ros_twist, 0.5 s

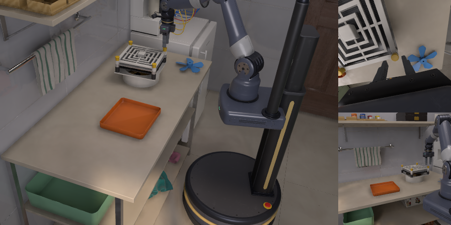R 482 -288 192, 0 1 -100, -20 -98 -1, 41. Base. Camera 402 1614 1087, 1 -81 -58, -100 -6 7

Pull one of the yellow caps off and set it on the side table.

twist: {linear: {x: -0.002, y: 0.002, z: -0.065}, angular: {x: 0.00, y: 0.00, z: 0.00}}
gripper: {position: 0.041}
cmd_vel: {linear: {x: 0.000, y: 0.000}, angular: {z: 0.000}}
